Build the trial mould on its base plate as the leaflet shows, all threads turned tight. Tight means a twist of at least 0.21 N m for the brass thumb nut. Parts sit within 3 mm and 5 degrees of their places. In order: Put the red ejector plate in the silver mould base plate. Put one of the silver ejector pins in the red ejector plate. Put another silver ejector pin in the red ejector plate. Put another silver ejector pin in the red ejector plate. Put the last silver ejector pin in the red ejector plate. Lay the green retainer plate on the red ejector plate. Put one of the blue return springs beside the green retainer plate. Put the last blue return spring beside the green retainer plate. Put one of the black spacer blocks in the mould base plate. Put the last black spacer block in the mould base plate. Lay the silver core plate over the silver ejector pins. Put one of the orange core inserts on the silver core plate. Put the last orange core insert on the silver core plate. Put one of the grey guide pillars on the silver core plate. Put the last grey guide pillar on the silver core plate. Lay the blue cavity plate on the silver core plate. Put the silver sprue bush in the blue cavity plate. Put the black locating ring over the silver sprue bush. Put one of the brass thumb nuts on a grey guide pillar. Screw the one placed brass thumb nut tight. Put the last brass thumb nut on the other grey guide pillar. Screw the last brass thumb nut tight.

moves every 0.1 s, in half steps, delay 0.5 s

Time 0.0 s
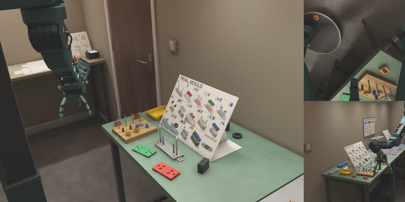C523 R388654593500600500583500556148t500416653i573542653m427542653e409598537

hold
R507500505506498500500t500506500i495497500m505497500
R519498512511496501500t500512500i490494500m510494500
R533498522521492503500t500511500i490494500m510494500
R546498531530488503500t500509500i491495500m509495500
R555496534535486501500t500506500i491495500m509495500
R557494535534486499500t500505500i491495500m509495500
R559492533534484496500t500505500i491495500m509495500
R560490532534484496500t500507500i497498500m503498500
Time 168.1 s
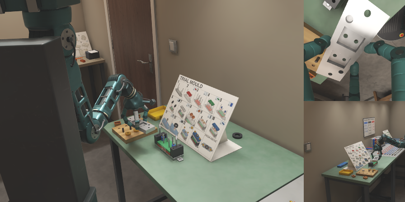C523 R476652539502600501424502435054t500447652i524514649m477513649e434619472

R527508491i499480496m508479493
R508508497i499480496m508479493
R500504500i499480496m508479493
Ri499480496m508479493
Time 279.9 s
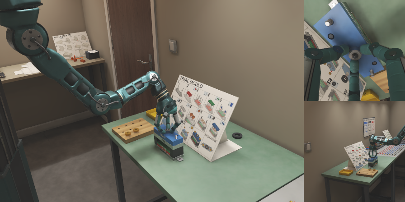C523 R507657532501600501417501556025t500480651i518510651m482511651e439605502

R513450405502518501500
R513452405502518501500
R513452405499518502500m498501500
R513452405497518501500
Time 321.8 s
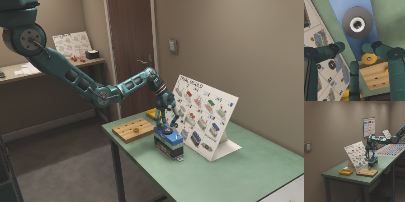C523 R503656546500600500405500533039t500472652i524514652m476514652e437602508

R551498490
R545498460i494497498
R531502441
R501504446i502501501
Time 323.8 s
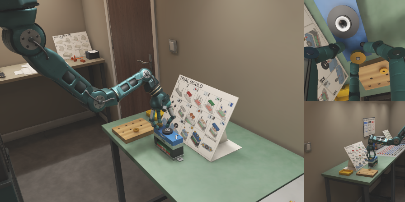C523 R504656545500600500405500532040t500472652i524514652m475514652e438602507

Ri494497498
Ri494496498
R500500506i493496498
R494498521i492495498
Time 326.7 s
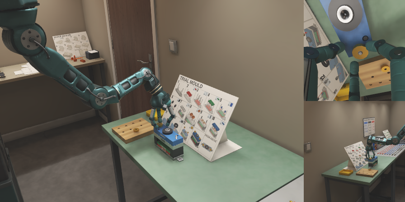C523 R500657548500600500405500532041t500472652i526515653m476514652e435603508

R501498499501398501500t500493503m493504504
R501498499501424499500t500503499i494496498m506497498
Rt500516493i481489490m520489490
R500502500t500522489i474485484m527484483
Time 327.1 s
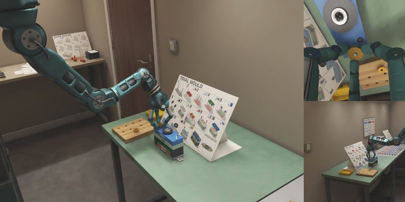C523 R498657547500600500402500518024t500479650i518510650m483510649e432606504

R501500501500504500500t500518491
R501500499500532500500t500510496i485491492m517490491
R501500499500574500500
R500500500499598501500
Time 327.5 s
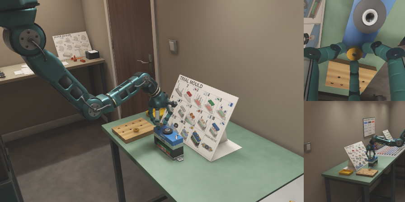C523 R498656546500600500409500459024t500480650i517510650m482511651e431609498

R500500500499606501500t500511495i483491491m518490490
R500500500500606500500t500514493i481489489m521488488
R500500500499606499500t500516492i478488487m523487486
R500500500499606499500t500517492i477487486m524487485
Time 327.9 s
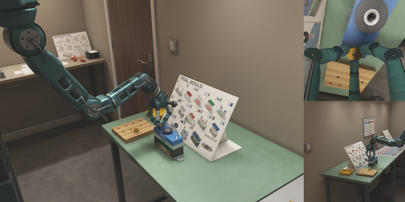C523 R498657546500600500403500475023t500480650i517510650m482510651e431608501

R500500500499606501500m524487485
R500500500499600501500t500516492m524487485
R500500500500588500500
R501500501500578500500t500513494i481489489m520489489
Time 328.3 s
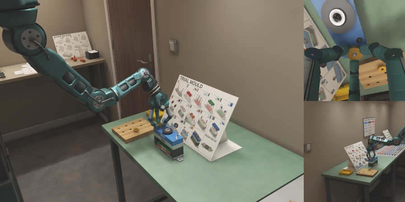C523 R498657546500600501419499559023t500481650i517510650m483510651e437601510

R500498500500548500500t500502499i495497497m504498498
R499496499t500496501i502501501m495503502
R497496500500498500500t500496501i503501501m494503502
R499498501500490500500t500496501i503501500m495503501
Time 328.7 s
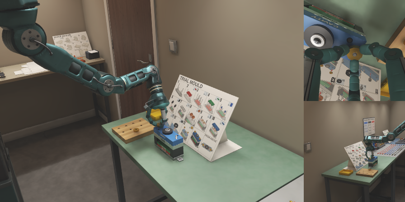C523 R498657546500600500472500596018t500483650i515509650m485509650e447587519

R500502500500464500500
R500502500501432501500
R499502499500410500500
R499500499500400500500
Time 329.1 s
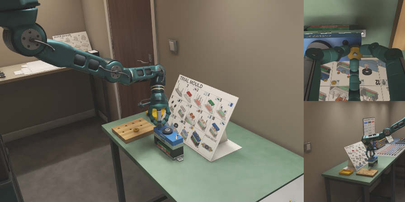C523 R498656546500600500500500600023t500480650i518510651m483510651e451580521

R499500499500396500500
R500500500501394499500
R500500500501394499500
R500500497500394500500i500500501m499501500
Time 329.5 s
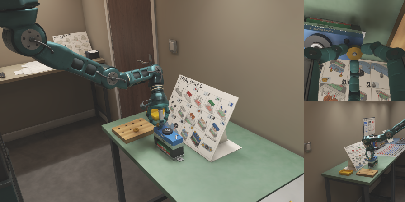C523 R498656547500600501465499594029t500478651i520511650m480511651e443592516

R500500497500394500500
R501502499501394499500t500499500
R501500499501418499500
R501500499501460499500t500498501i501501501m499501501
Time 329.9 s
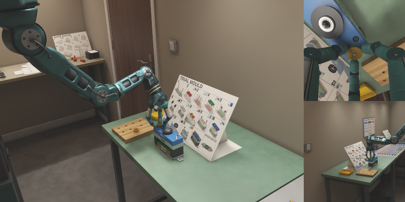C523 R498656547499600500406499533029t500478651i520512650m480511651e434604507

Rt500498501
Rt500498501i502501501
Rm499501500
Rt500504500i496498500m503498500
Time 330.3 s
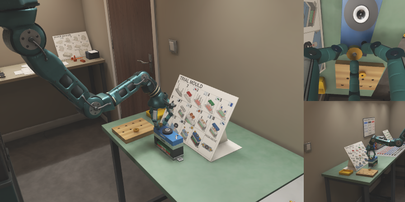C523 R498657546500600500406500467030t500477651i520512651m479512651e431609499

R500500500499504501500
R500500500499506501500t500504500
Rt500504500i499500500m504498500
R499500501500528500500t500504500m499500500
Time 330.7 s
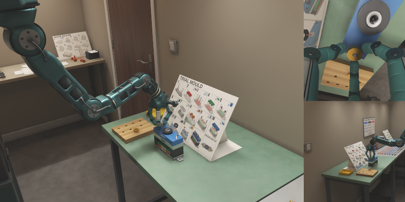C523 R498657546500600501409500458033t500475652i521512652m478513652e431609498

R499500501499568501500t500499500i498499499m501499499
R499500501497596500500t500508496i487493494m511493494
R500500500499606499500t500516491i478487487m521488488
R500500500499606499500t500522488i474485483m525485484
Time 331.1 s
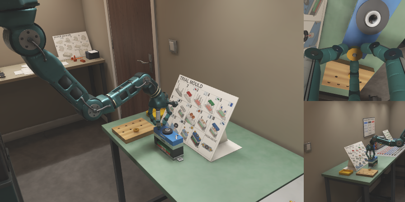C523 R498657546499600500408500460027t500479652i519511653m480511652e431609499

R501498501499606499500t500519490i477487485m522487486
R500498503499608499500
R502498504500608500500
R503498503500598500500
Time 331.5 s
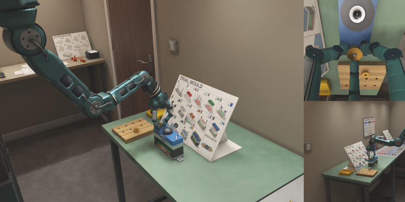C523 R498657546499600500401499512020t500481651i515509651m484509650e433605505

R503498503500582500500m523486485
R503498503500570500500
R503498503500556500500t500512494i485491492m515491492
R504498501501530501500t500502499i497498499m504498499
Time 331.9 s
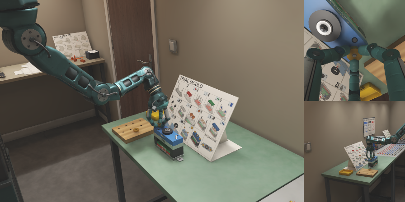C523 R498657546500600500447500585019t500483651i515509651m484509651e442594515

R506498503501508501500t500499500i501500500m501499500
R506498503501498501500t500499499i500500499m501500499
R503500503503484500500t500499500i500500499m500500499
R503500503503456500500t500499500i500500499m499501499
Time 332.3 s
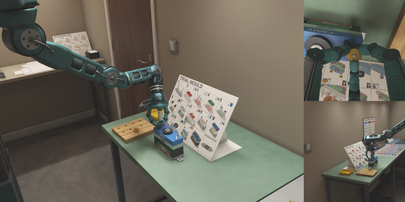C523 R497657546500600499497501600021t500482651i515509651m482511651e451580521

R500500503501432501500t500498500i500500499m498501500
R499500501501416501500t500498499i500500499
R500502500503402500500
R499502499501396499500
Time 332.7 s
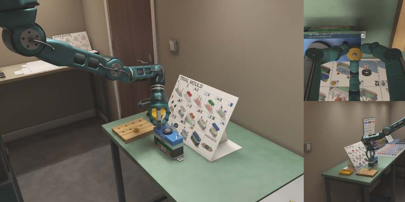C523 R498656546499600499498501600026t500479651i519511652m481511652e451580521

R499502499500394500500t500501500
R500500500500394500500t500501500i499499499
R501500499500394500500i501500500
R500500497503394500500t500499500
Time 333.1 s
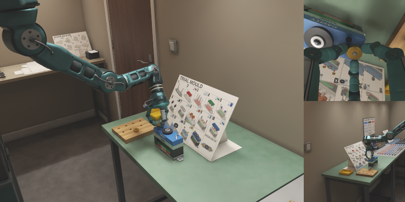C523 R498656547499600500447499585030t500477651i520511651m480512651e441595514

R500500497503394500500t500499501
R501500499501422499500
R503500500501464499500t500498501i501501501m499501501
R500500500500492500500i502501501m498501501
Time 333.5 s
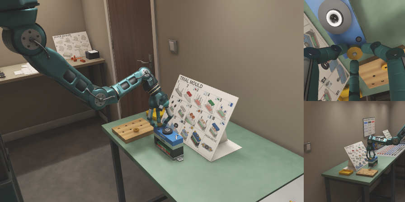C523 R498656547499600499402499522030t500477651i520511651m479512651e433606505

Rt500498501
hold
R500500500500500500500t500499500
Rt500503500i498499500m502499500
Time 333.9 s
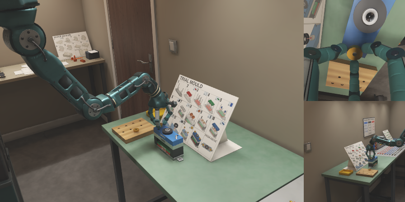C523 R498656547500600500409500459031t500476652i521512651m479512651e431609498

R500502500t500505500i496498500m504498500
hold
R500502500t500505500i496498500m504498500
R500502500500504500500t500505500i496498500m499500500
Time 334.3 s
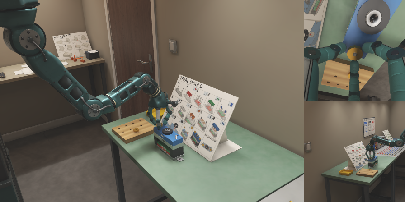C523 R498656547500600500409500458034t500475652i522513652m478513652e431609498

R500500500500522500500t500503500i501500500
R500500500500540500500t500508496i489494495m512493495
R500502500500548500500t500514492i481489489m520489490
R499500499499548501500t500513493i482490490m517490491
R499500499499550501500t500515492i480488488m518490490
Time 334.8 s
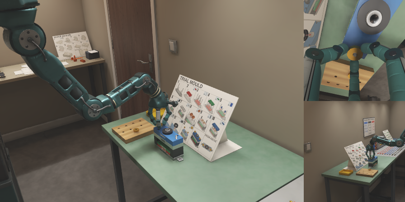C523 R498657547500600500409500458026t500480653i519511653m481511653e431609498

R499500501500550500500t500516492i478488487m521488488
R499498501499550499500t500518491i477486486m525486485
R499498504499550499500t500520489i474485483m528484482
R499500504500550500500i475486484
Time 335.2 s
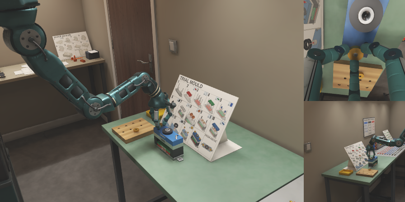C523 R498657547500600500401500486023t500482652i518510652m483510652e432608501

R499498504500550500500
R500498506500552500500m528484482
R502500504500552500500
R503500500500552500500m525486483
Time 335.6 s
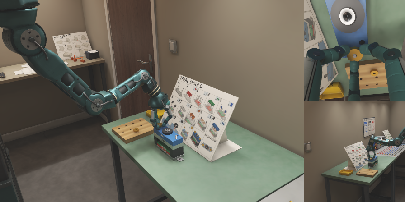C523 R498657546500600500402500522022t500483651i516509651m481511652e433605506

R501500499499552501500
R499500499499552501500m523487485
R497500500500550500500
R494500500500550500500
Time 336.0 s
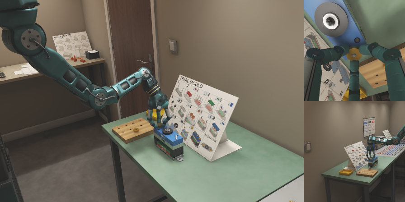C523 R498657547500600500417500555022t500480652i516509651m483510652e437601510

R496500502500552500500i472483482
R500500503500552500500t500519490i473484482m526486484
R503500506500552500500
R503500503499552501500
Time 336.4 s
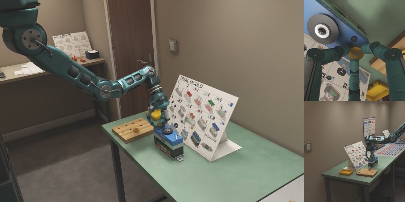C523 R498657546500600500446500584022t500482651i519511652m484509651e442594515

R501500499501546501500t500523488i476486484m524487485
R500500497501528501500
R499500499501512501500t500523488i475484483
R497500500500504500500i474483483
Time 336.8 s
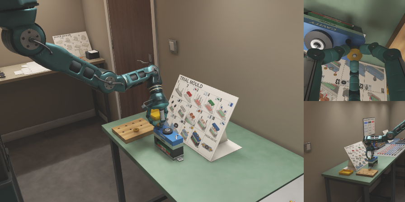C523 R498657547500600500475500597022t500480652i516509651m483510651e447585520

Rt500521489i473483483
Ri473483483
Rt500515493i481487489m516491491
R497498503500498500500t500504498i494496498m505497498
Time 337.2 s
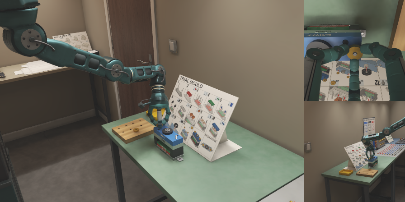C523 R498657546499600500501500600022t500482652i519511652m485509651e453577522

Rt500499500i501500500m499500500
R496498502500496500500t500499500
R497500503500488500500t500499500i501501500m499501500
R499500501500460500500t500499499i502501499m499501499
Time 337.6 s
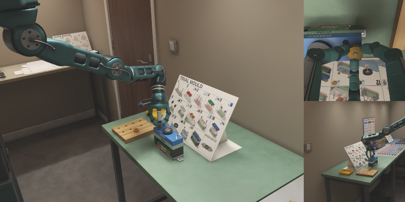C523 R498657546500600500501500600022t500482652i519511652m485509651e453577522

R499500501503432500500t500497499i503502499m497502499
R499500499503416500500i502501500
R499500499501404499500t500498500
R499500499499396499500t500498501m498501501
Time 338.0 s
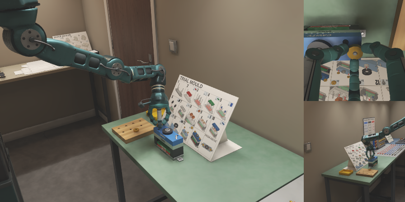C523 R498656546500600500498500600026t500479652i520512652m483510652e451579521

R500500500500394500500
R501500499500394500500m498501501
R500500497501394499500t500499500m498501501
R500500497501394499500
